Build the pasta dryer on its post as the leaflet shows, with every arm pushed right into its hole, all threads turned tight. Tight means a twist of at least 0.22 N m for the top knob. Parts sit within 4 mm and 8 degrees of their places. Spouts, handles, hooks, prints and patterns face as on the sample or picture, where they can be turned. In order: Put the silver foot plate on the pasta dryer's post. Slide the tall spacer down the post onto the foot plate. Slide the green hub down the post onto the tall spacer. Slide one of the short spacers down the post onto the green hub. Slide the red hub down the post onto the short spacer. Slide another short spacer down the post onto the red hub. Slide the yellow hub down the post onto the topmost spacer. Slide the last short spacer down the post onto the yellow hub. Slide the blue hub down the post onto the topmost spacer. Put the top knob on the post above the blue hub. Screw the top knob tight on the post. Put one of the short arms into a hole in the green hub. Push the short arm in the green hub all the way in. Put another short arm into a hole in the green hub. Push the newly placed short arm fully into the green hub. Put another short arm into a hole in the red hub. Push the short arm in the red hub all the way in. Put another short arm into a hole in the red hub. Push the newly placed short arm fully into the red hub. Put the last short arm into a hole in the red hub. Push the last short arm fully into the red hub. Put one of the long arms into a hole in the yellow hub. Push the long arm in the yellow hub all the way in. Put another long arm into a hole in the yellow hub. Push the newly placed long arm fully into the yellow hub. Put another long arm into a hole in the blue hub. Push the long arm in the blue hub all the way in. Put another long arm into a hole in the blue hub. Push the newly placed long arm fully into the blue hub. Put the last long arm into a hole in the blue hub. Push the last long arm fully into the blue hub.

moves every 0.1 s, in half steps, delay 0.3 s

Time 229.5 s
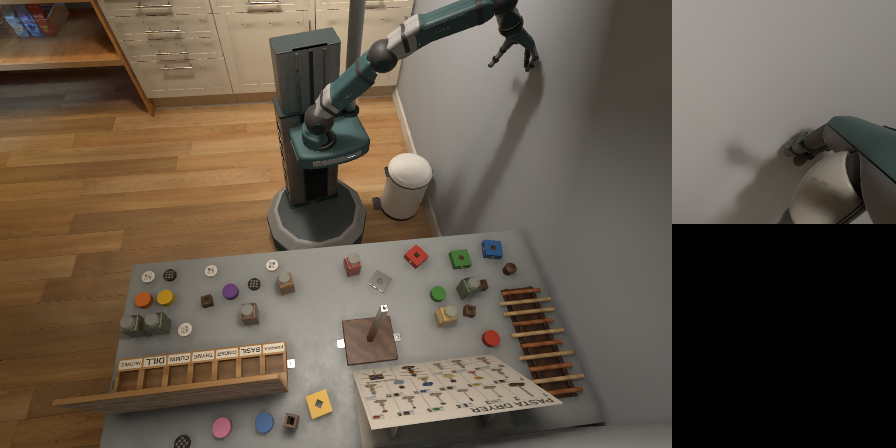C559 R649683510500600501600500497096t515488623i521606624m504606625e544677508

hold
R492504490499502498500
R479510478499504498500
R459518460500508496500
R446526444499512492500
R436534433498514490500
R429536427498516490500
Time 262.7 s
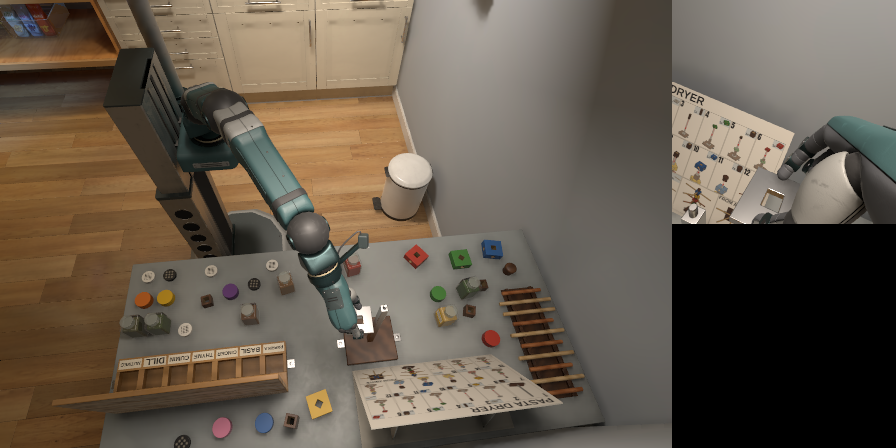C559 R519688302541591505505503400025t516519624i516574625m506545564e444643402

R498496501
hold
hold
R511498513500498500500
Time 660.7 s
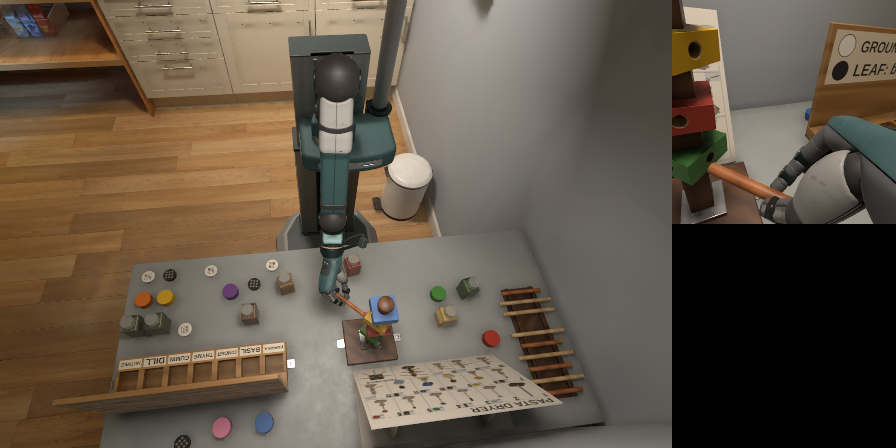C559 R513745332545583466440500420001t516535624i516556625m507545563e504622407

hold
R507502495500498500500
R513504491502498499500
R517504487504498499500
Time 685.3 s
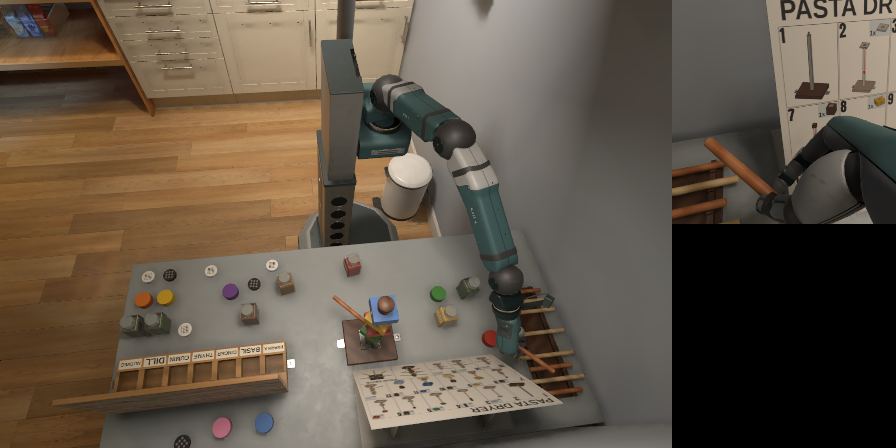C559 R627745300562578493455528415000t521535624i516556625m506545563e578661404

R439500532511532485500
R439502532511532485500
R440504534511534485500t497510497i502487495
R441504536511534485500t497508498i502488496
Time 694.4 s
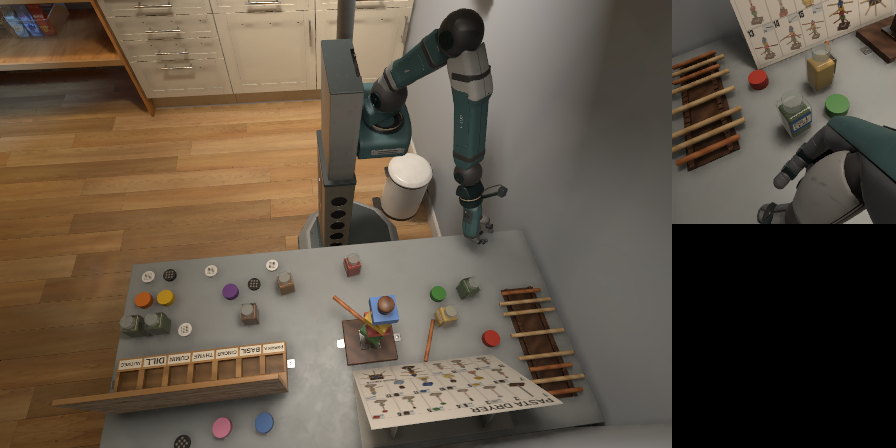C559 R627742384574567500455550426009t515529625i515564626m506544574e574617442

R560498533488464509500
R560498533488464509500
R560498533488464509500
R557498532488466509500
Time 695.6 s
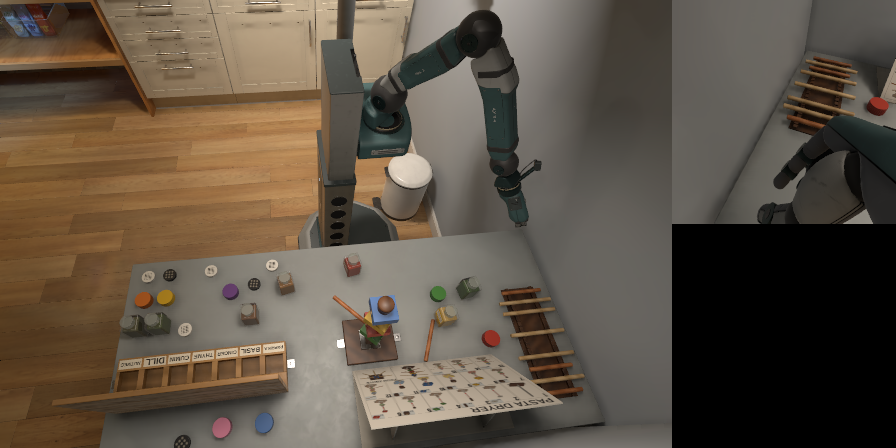C559 R657742401549583527509526404009t515529625i515564626m506544574e587620447

hold
Rt500499500i499503500
R500500500500500500500t500490502i499513502
Rt500476502i499527502
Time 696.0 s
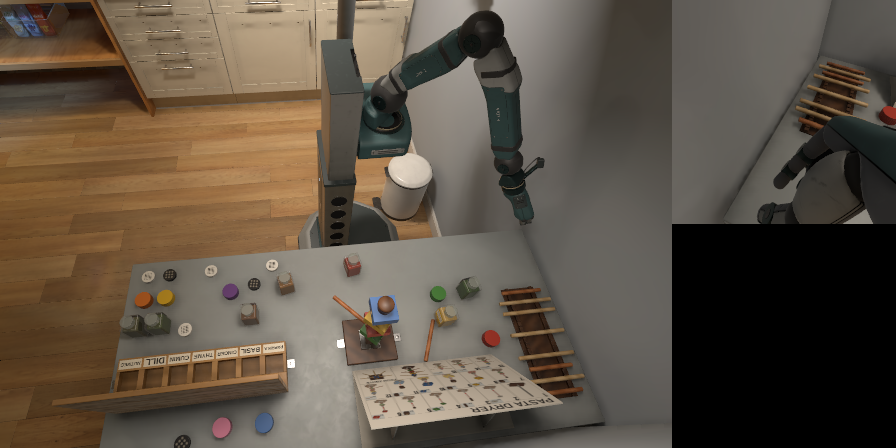C559 R660742403546584528514524404009t515529625i515564626m506544574e588621448

Rt500465499i499535498
Rt500468497i501529496
hold
hold
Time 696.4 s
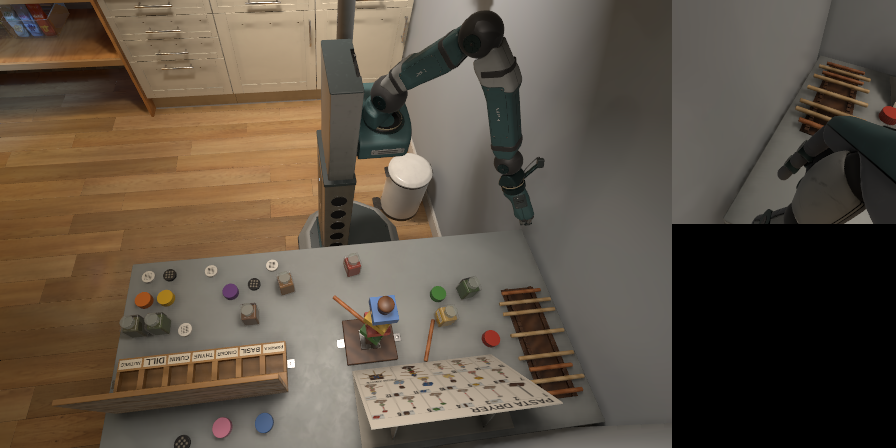C559 R660742403546584528514524404034t515514627i514583628m506544574e588621448

hold
hold
B497500500
B490500500
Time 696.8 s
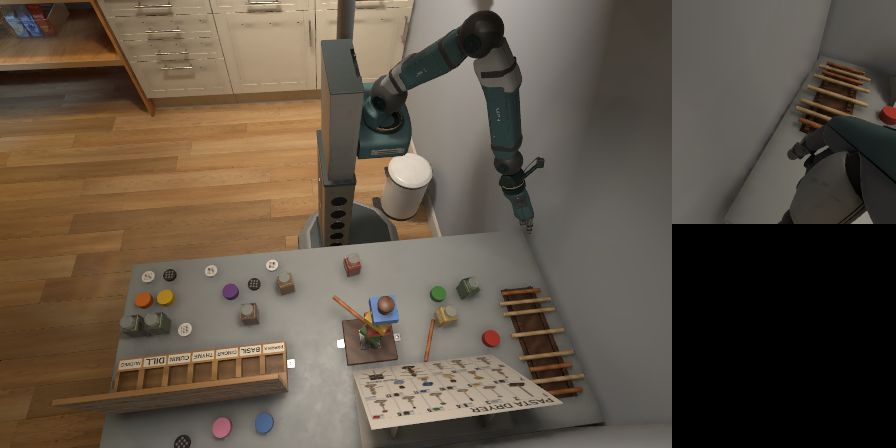C559 R660742403546584528514524404071t515489623i515606624m506544574e588621448

B478500500
B466500500
B454500500
B446500500
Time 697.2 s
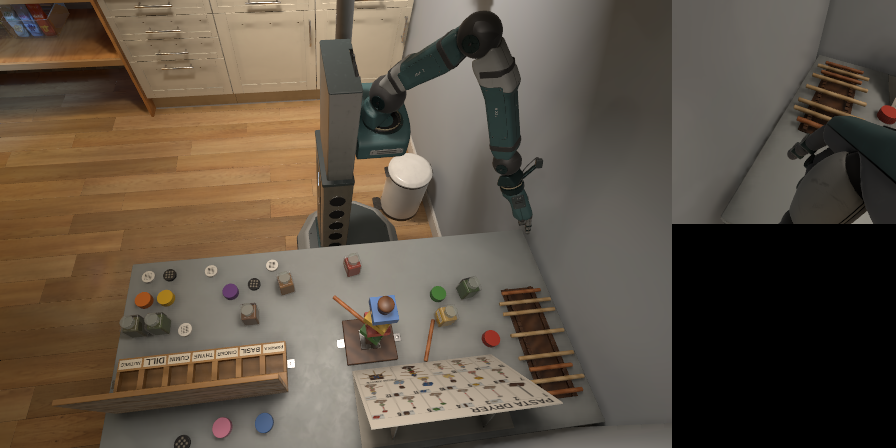C559 R658742403546584528514524404072t515488623i515606624m506544574e586621448

B439500499
B434500499
B430500499
R498498501 B430500500
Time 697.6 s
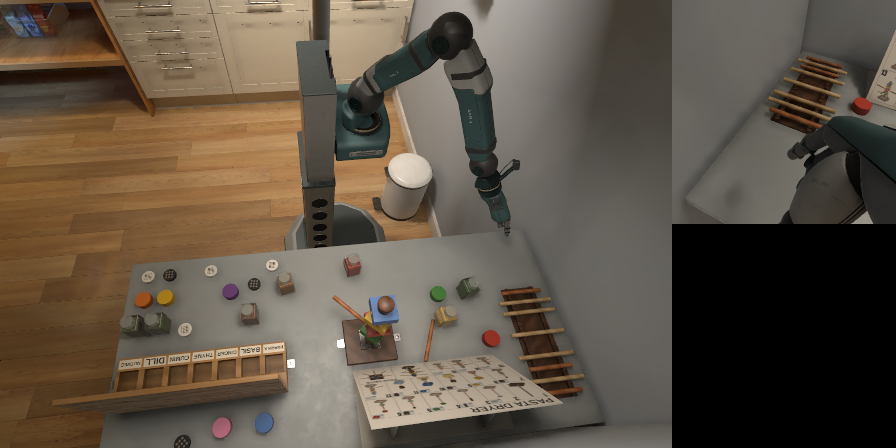C559 R638742400546584528514524404072t515488623i515606624m506544574e569621446

B432500500
B436500499
B442500499
B450500499
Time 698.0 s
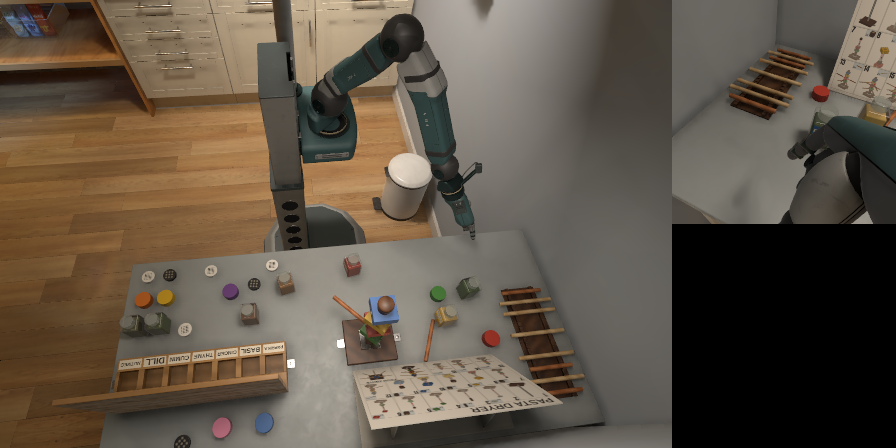C559 R610742397546584528514524404072t515488623i515606624m506544574e542621442

B459500500
B470500500
B483500500
hold
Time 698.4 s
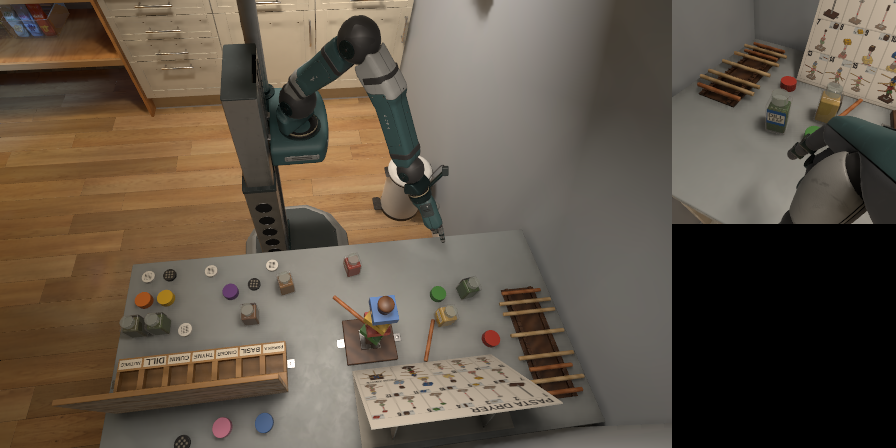C559 R587742394547584528513524404072t515488623i515606624m506544574e517621439

hold
hold
hold
hold
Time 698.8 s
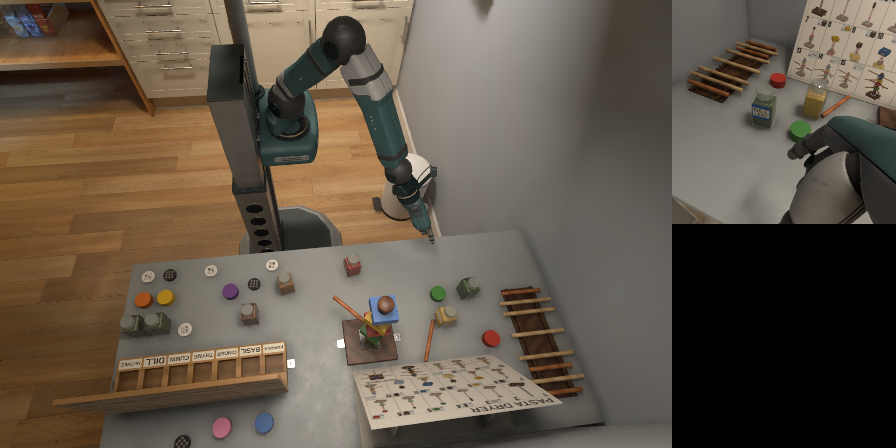C559 R581742393547584528513524404072t515488623i515606624m506544574e509621438

hold
R487512501497496503500t500506501i500497501
R468524500491490505500t501516501i500489502
R449540500485482510500t501515499i500489501
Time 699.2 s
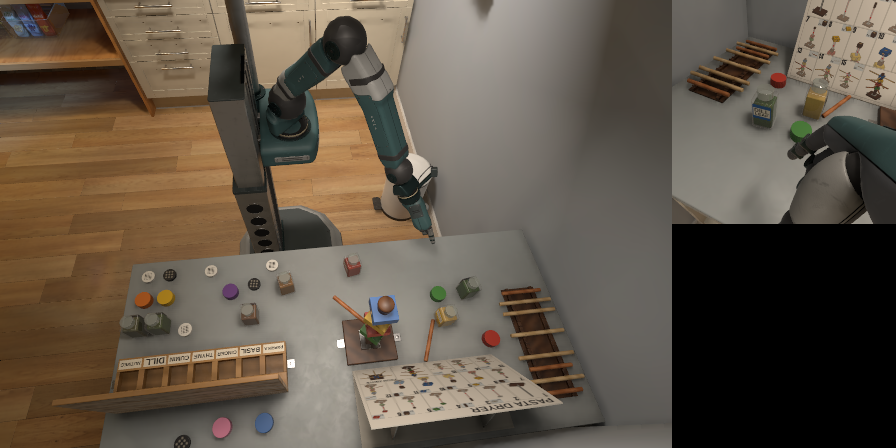C559 R581742393546584528513524404072t515488623i515606624m506544574e509621438

R437550498481478512500t500512495i500487498
R435556487480476514500t500511488i500489491
R442556473479474517500t500511485i500486483
R457548450477474519500t501511487i501489485
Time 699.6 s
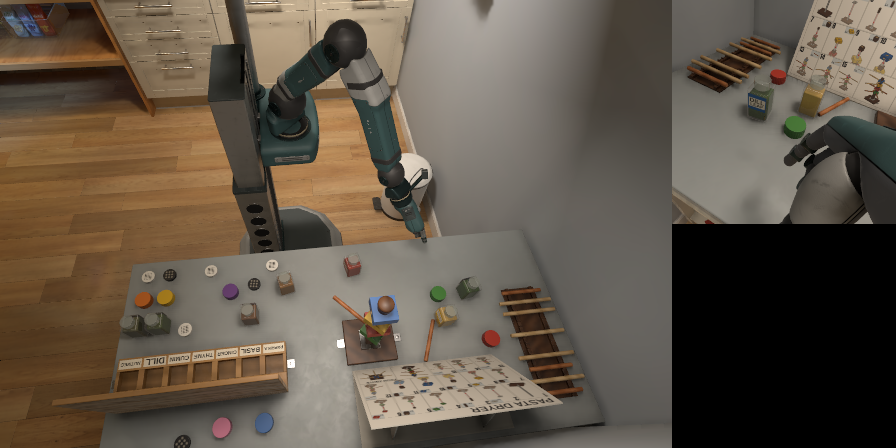C559 R573748393540588525521518404051t516503624i515594625m506544574e509622437

R475540430477474519500t501513493i501490491
R491530411477476519500t501510497i501490497
R504524400479476519500t501512499i501488500
R510520393479476519500t500499499i500499499
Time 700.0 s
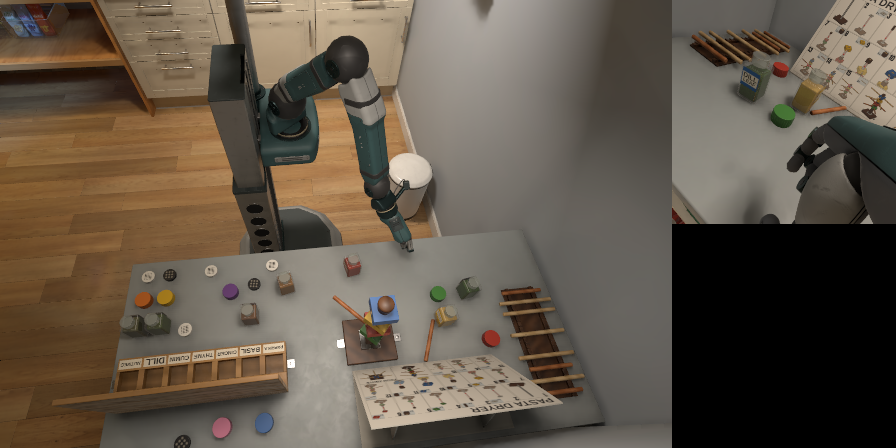C559 R563759386525595517537507407029t516517608i516577609m506544574e510626429

R514518392479474519500t500501499i500498499m500500498
R516516391479474519500t500502500i500496500m500500501
R516516391479474519500t500498500i501496500m500499500
R516516391480474521500t500502499i501492498m500500498
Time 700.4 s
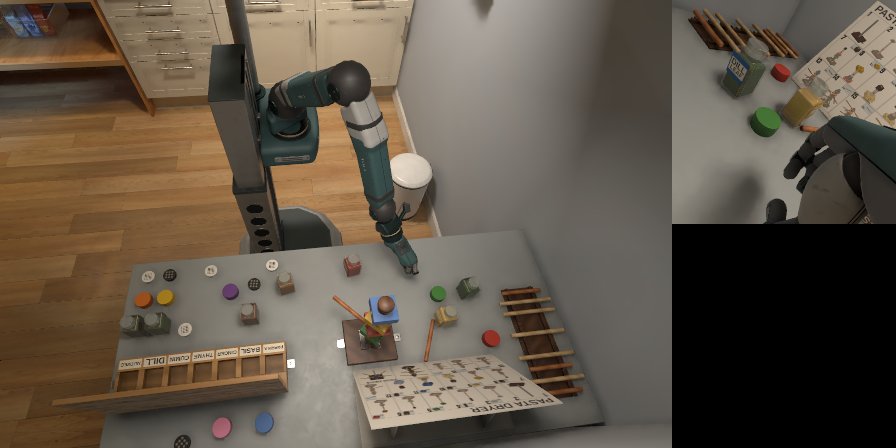C559 R563764365510599505552500415015t517526606i517569607m506544574e512635420

R515518394480474521500t500501500i500499500m500501500
R515518395482474520500t500505499i500497499m500500499
R515518395482474520500t501503500i500501501m500500502
R515518395480472521500i500497499m500500501
